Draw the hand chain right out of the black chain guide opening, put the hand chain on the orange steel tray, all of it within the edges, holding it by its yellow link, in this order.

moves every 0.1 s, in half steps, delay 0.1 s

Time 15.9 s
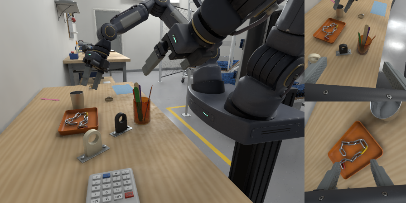C520 R434545419472588462528545584066e505459487 L505518358455561565582498558110e591439348

hold
hold
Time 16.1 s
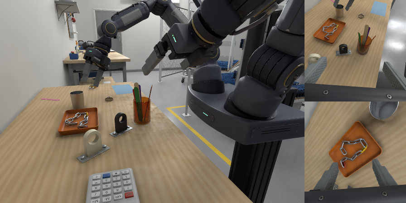C520 R435544420472588462528545584066e506458487 L505518358455561565582498558110e591439348

R501498502
hold
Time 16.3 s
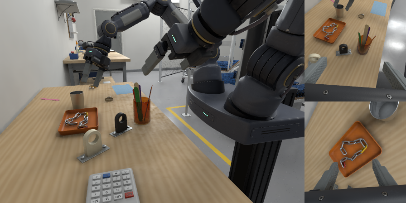C520 R434544420472588462528545585066e506458487 L505518358455561565582498558110e591439348

hold
hold
